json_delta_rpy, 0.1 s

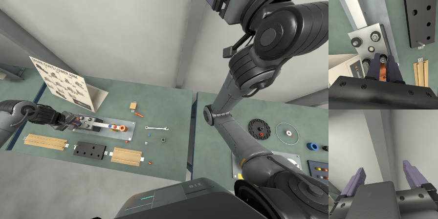R 538 -240 669, 99 0 -14, 0 -100 0, 94. L 447 491 150, 0 0 -100, -66 75 1, 19. Base. Camera 211 -11 826, 30 -7 -95, -21 -98 0

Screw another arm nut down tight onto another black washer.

{"left": {"grip": 0.00}}
